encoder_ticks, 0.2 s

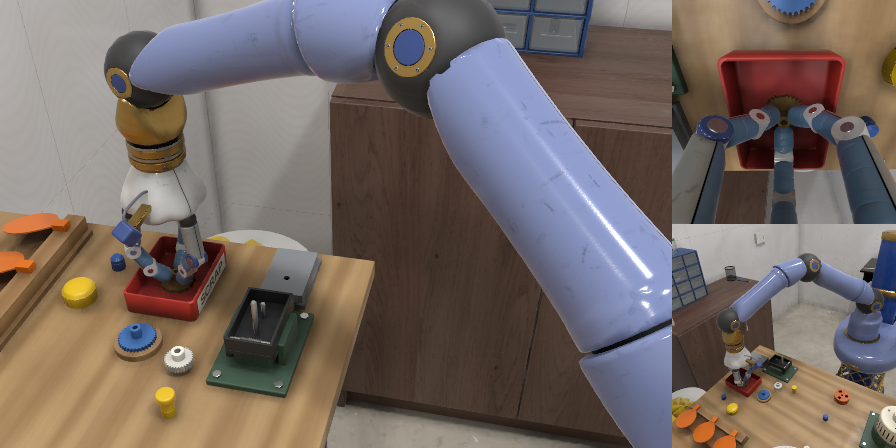R joints 39 53 31 64 -25 68 14, 605 -231 26, 1 1 -100, 92 -39 0, 9, tips 0 -13 147, 11 6 147, -11 6 147. Torso joints 430. Camera 188 353 600, 28 -75 -60, -94 -34 -1
2490,2656,2396,2781,1758,2824,2204,9,0,-13,147,11,6,147,-11,6,147,430

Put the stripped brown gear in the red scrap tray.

2490,2655,2396,2779,1759,2826,2204,12,0,-15,147,13,7,147,-13,7,147,430
